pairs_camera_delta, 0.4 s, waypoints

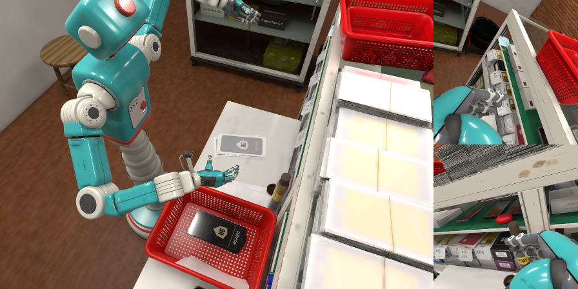R 17 49 707, 38 -49 78, 91 35 -22, 63, tips 10 -8 81, 14 69 82, 3 70 83, -8 70 80, -19 69 68. L 107 -371 762, 81 57 -16, -39 32 -86, 63, tips 10 8 81, 14 -69 82, 3 -70 83, -8 -70 80, -19 -69 68. Camera 876, 0 -58 -82

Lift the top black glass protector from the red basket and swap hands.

R: position x=+0 y=+0 z=+1 rotation rx=+0.0 ry=+0.1 rz=+0.0 | L: position x=+1 y=+56 z=+75 rotation rx=-48.9 ry=-34.4 rz=+7.8
